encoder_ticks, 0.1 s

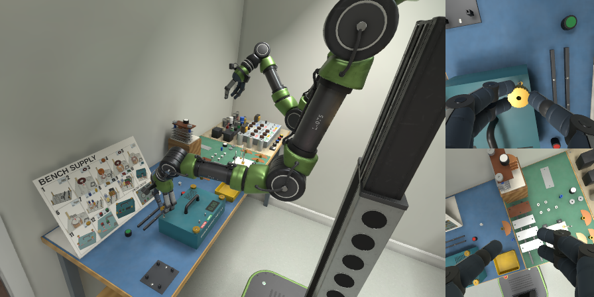R joints 17 12 128 48 -110 110, 534 -266 1243, 37 -4 -93, -26 -96 -6, 42, tips 0 -30 145, 12 29 147, -12 29 146. L joints 7 3 86 17 -54 152, 541 252 926, -3 1 -100, 96 -26 -3, 16, tips 0 18 145, 12 -14 146, -12 -16 146. Torso joints 828. Base. Camera 85 817 1556, 35 -82 -46, -90 -43 9
2237,2184,3500,2590,798,3299,42,0,-30,145,12,29,147,-12,29,146,2126,2083,3023,2238,1438,3778,16,0,18,145,12,-14,146,-12,-16,146,828,0,0,2048

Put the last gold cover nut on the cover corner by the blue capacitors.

2238,2184,3500,2590,798,3299,42,0,-30,145,12,29,147,-12,29,146,2121,2090,2984,2234,1470,3773,1,0,8,141,12,-6,143,-12,-10,143,828,0,0,2048
